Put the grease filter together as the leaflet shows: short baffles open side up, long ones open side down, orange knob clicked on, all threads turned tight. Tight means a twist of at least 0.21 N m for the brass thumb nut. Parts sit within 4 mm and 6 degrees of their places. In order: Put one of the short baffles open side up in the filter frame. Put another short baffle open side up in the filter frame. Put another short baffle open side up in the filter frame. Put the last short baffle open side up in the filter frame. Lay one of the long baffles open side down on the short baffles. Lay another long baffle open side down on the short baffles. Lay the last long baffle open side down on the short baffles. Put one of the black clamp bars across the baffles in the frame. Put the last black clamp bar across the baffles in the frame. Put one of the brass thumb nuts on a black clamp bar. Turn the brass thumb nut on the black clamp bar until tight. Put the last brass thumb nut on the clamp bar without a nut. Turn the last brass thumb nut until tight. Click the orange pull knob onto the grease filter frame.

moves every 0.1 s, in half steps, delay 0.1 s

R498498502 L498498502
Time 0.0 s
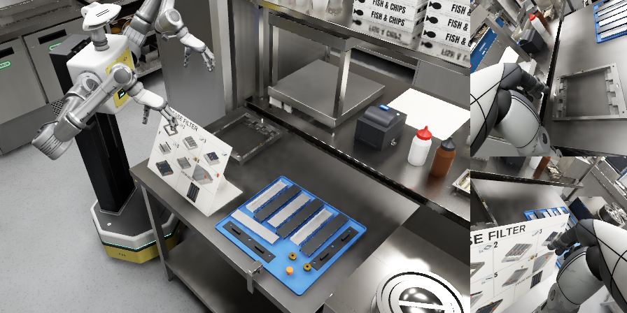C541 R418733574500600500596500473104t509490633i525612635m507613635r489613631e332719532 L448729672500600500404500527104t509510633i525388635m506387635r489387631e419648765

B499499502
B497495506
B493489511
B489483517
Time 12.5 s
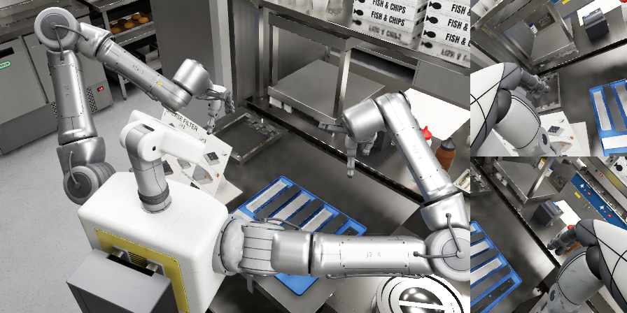C541 R574694467500600500542500591104t509490633i526612635m507613635r488543584e601680376 L482689512500600500458500409104t509510633i526388635m506387635r489457572e385609498

Rr501500494
Rr500500498
R494498499500500502500
R488502502501500506500
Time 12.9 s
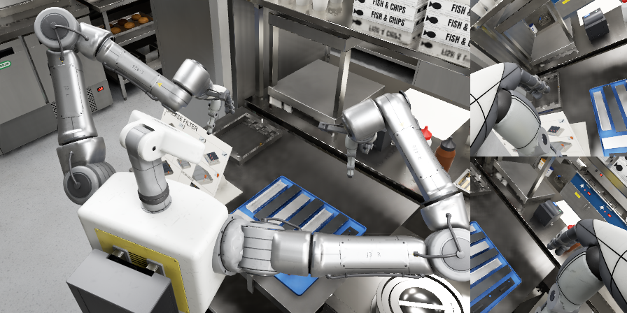C541 R574694467500600500542500591104t509490633i526612635m507613635r489543572e601680376 L482689512500600500458500409104t509510633i526388635m506387635r489457572e385609498

R479508506502502512500e501504504
R467514509504504520500e500502500
R455518511504506530500e502508498
R444520516504508540500e502514502
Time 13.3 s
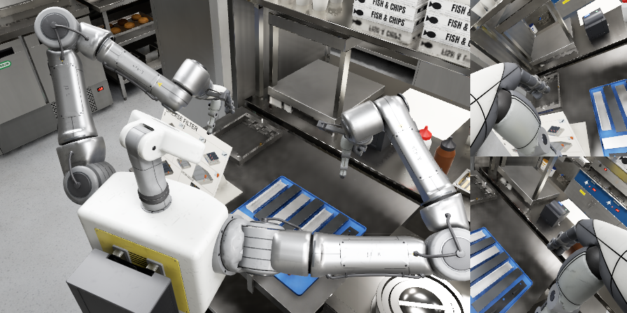C541 R568696469488599502544503590104t509490633i526612635m507613635r489543572e602680376 L482689512500600500458500409104t509510633i526388635m506387635r489457572e385609498

R436520518504510548500e500512502
R426518518504516556500e502516498
R420514519502522567500e502522498
R416508520496526577500e502522500
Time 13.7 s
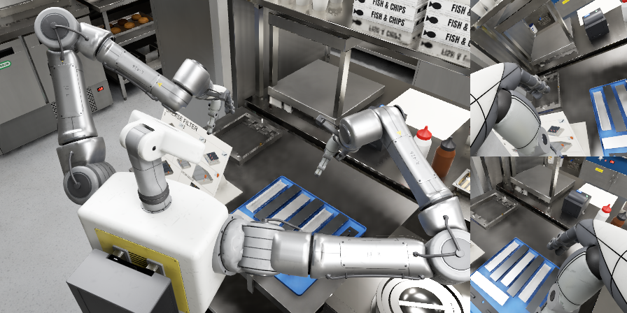C541 R553701474452588508548519586104t509490633i526612635m507613635r489543572e602683376 L482689512500600500458500409104t509510633i526388635m506387635r489457572e385609498

R419500521492532588500e499520496
R424490526486538597500e501526494
R433472531478544609500e501528494
R446452536472550618500e501530496
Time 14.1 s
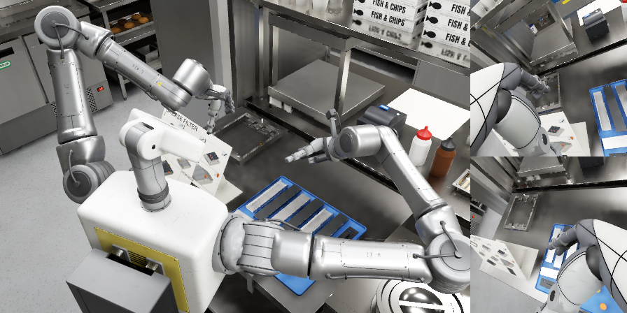C541 R534698480411541520542558570104t509490633i526612635m507613635r489543572e602687375 L481689512500600500458500409104t509510633i526388635m506387635r489457572e386608498

R473438545467554625500e499536496
R505438552461556633500e499540494
R541448559454558641500e497542495
R570442559457556638500e497542496
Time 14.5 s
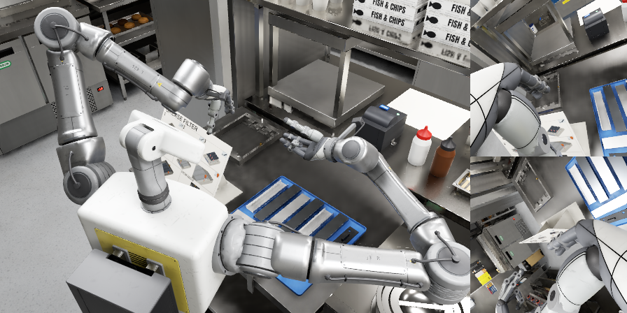C541 R532683492425466556489591540104t509490633i526612635m506613635r489543572e602693374 L481689512500600500458500409104t509510633i526388635m506387635r489457572e385609498

R586424549470550627500e498538498
R596424537476544618500e497538507
R603444532474540612500e497538507
R603480525470538611500e497540507
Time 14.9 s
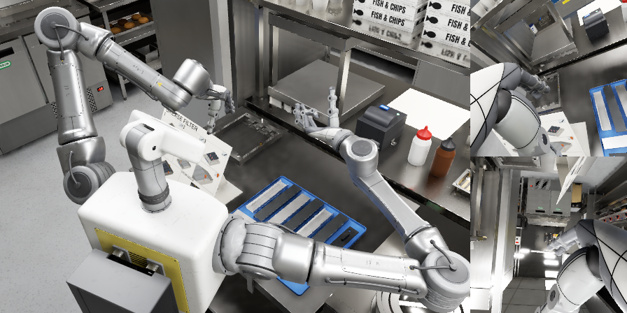C541 R555666503496445583427558536104t509490633i526612635m506613635r489543572e601699373 L482689512500600500458500409104t509510633i526388635m506387635r489457572e385608498

R598526518461538608500e496538509
R584556511457536605500e496538509
R559586500450530601500e495538507
R532606489444526594500e496534509
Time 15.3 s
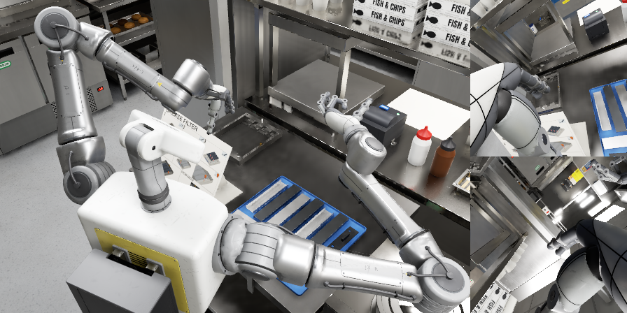C541 R577676508547491588412504548104t509490633i526612635m506613635r489543572e600706374 L482689512500600500458500409104t509510633i526388635m506387635r489457572e386608498

R514608487441522580500e499516515
R512592491441516559500e506484519
R516572497444512543500e512456526
R517554492446508534500e512442528
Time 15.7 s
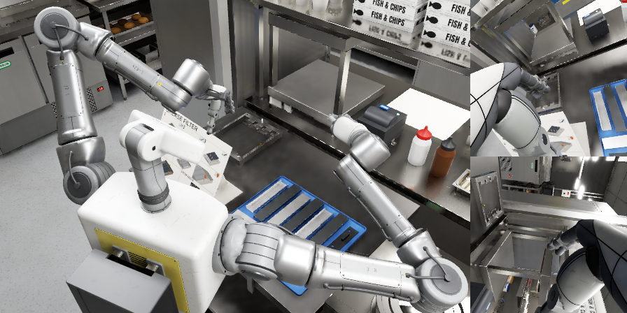C541 R582701505548553570425483564104t509490633i526612635m507613635r489543572e600709376 L481689512500600500458500409104t509510633i526388635m506387635r489457572e385608498

R511540483449506531500
R502528471453504528500
R495518464455502528500e506448517
R487508460459502527500e505448513
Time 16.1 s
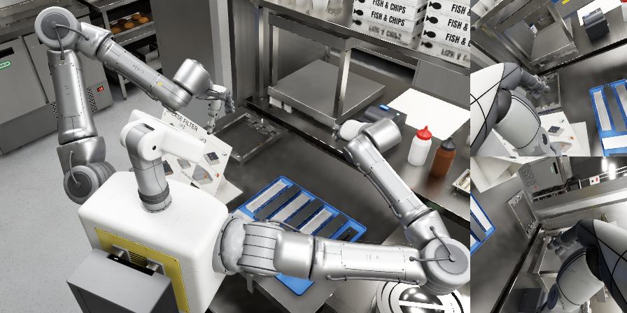C541 R584711500535583543430492571104t509490633i526612635m506613635r489543572e602697380 L482689512500600500458500409104t509510633i526388635m506387635r489457572e385608498

R483500459465500526500e500454510
R481492459468500525500e500462508
R480490461470498523500e500466508
R480486463475498519500e499474506
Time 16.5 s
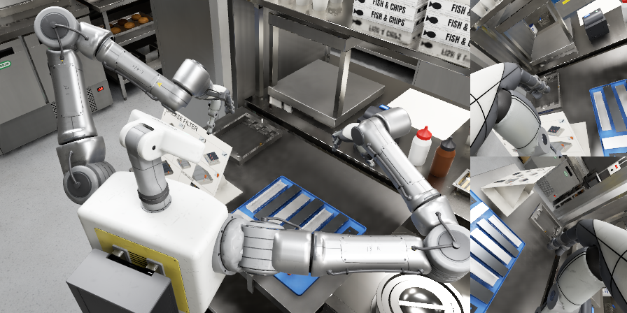C541 R580712490517597519431498573104t509490633i526612635m506613635r489543572e603686381 L481689512500600500458500409104t509510633i526388635m506387635r489457572e385608498

R481480467479496519500e499478506
R481482469483496516500e499484506
R484484475486498513500e499486506
R486486481490498510500e499488506
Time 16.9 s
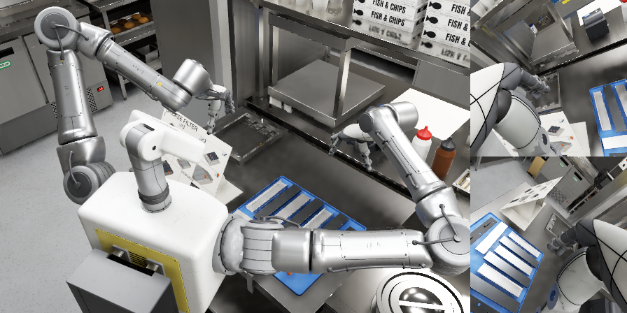C541 R576709483505600505430500571104t509490633i526612635m506613635r489543572e602680380 L482689512500600500458500409104t509510633i526388635m506387635r489457572e385608498

R489488486491498506500
R492492491
R495496497498500502500
hold
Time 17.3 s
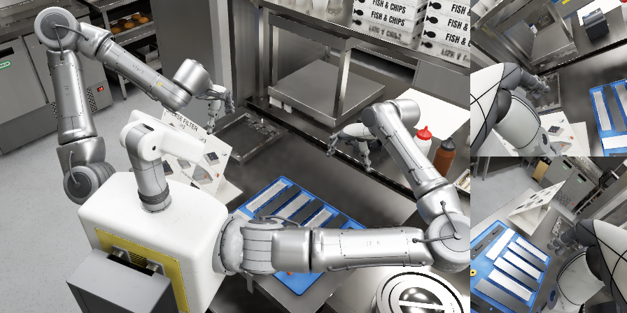C541 R575707480500600500429500570104t509490633i526612635m506613635r489543572e602678381 L481689512500600500458500409104t509510633i526388635m506387635r489457572e385608498

hold
hold
hold
R493496497
hold
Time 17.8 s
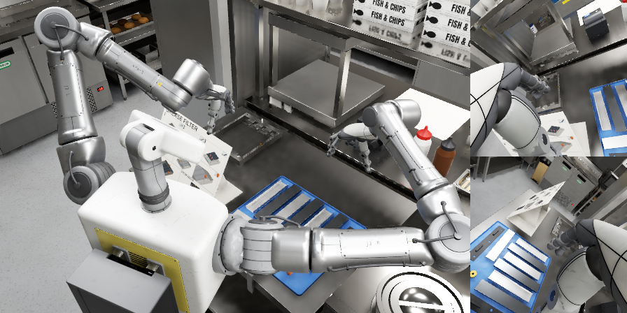C541 R575707480500600500429500570104t509490633i526612635m506613635r489543572e602678381 L482689512500600500458500409104t509510633i526388635m506387635r489457572e385608498

hold
R495498497
hold
Rt500503501i500498501m500499500 L498498498t500497501i500502501m500501500
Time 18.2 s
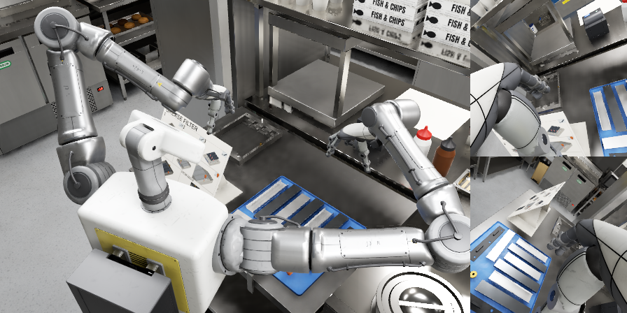C541 R574707480500600500429500570104t509490633i526612635m506613635r489543572e602678380 L482689512500600500458500409104t509510633i526388635m506387635r489457572e385608498

Rt501506501i500495501m500495500 L504492499500508500500t501494501i500505501m500505500
Rt501509500i500492500m500492500 L515486501500520500500t501491501i500508501m500508500
Rt502510500i500492499m500490500 L521482504500528500500t502490500i500508499m500510500
Rt502510500m500490500 L526478505500534498500t502491499m500510500
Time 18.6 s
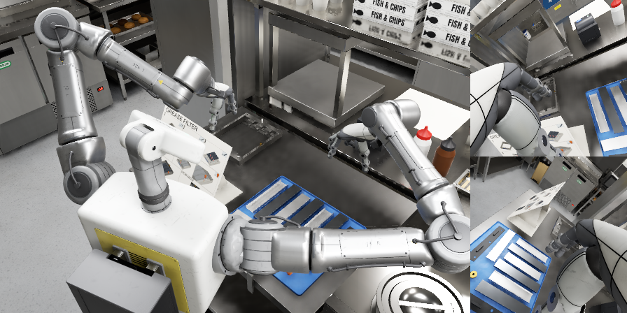C541 R574707480500600500429500570091t510498634i526604637m506606635r489543572e602678380 L484687512499600500449500414090t510502634i525398638m506394635r489457572e385609499

Rt502510500i500495499m500490500 L529474504500536498500t501491500i500502498m500510500
Rt502510500i500492500m500489500 L529476504500536498500t501491500i500503499m500511500
Rt502510500i500490500m500489500 L529476502500536498500t502490500i500507500m500511500
Rt502510500i500489500m500489500 L528476504500536500500t502490500i500510500m500511500e507510513
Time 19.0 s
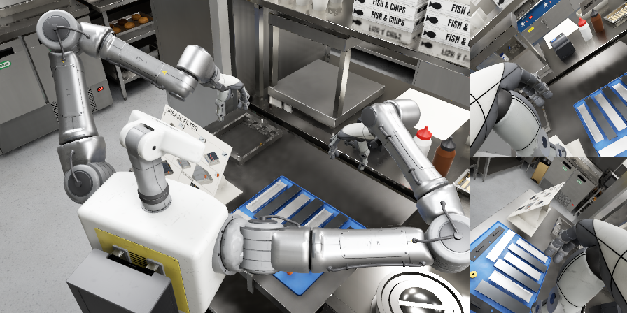C541 R574707480500600500429500570067t512511634i526595635m506593635r489543572e602678380 L491682513500600500428500430069t512490634i525402635m506407635r489457572e384612502

Rt502510500i500490500m500489500 L529474504502536500500t502490500i500510500m500511500e511508512
Rt501509500i500489500m500489500 L529476504502536498500t502491500i500510500m500511500e514512518
Rt501509500i500489500m500489500 L529482504500536498500t501492500i500511500m500505500e517518523
Rt501509500i500489500m500489500 L528492504500538498500t500498500i500511500m500504500e522522526
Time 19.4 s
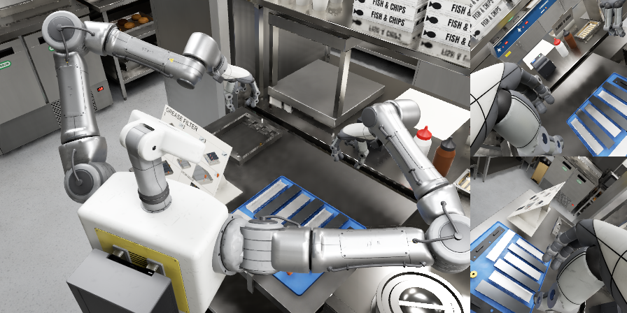C541 R574707480500600500429500570041t514522634i526581635m506578635r489543572e602677380 L499678514500600501412500453044t514478634i526415635m506421635r489457572e386614504

Rt501509500i500489500m500489500 L528514504500538500500t500498500i500505500
Rt501509500i500490500m500495500 L529536504500536500500
Rt500503500i500495500m500496500 L528564504500534498500t501483496i499507498m500508497r500500498
Rt500503500i500497500 L525588503500530498500t500499500i500502500m501500500r500500499e534552544
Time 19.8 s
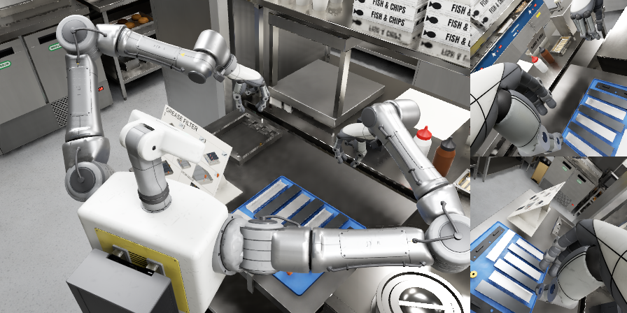C541 R574707480500600500429500570018t516533634i526568635m506568635r489543572e602677380 L506683515499600501402500479036t514475634i526422635m506424635r489457572e392619511

Rt500502499m500498499r500500499 L519600504500526498500e535552542
Rt501516495i499492497m500492496r500501497 L517604503500524500500r500500501e537556541
Rt500501500i500499500m501500500r500501500 L516602501500524500500e537560541
Rt500506498i499497499m500497499r500500499 L516604501500524498500e539564539
